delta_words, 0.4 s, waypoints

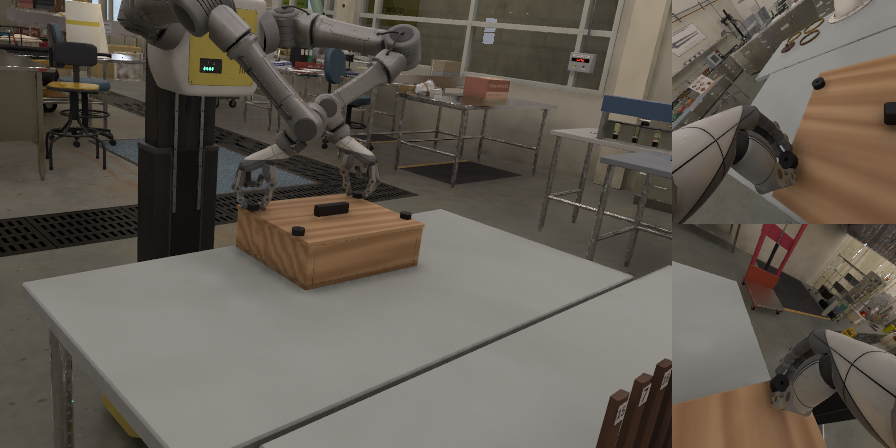R -152 402 1392, -2 100 1, -100 -2 9, 24, tips 15 31 134, 26 71 135, 7 70 136, -11 44 71. L 99 401 1596, 2 100 -1, -100 2 8, 25, tips 15 -30 134, 25 -70 136, 6 -71 135, -11 -44 71. Base. Camera 529, 3 30 95, 99 -10 0

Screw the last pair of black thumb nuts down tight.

R near 1 cw 11 close 16t500505499i500497500m500496500r500500497 L near 1 cw 11 close 17t500495499i499504500m500504500r500500498 B500500500
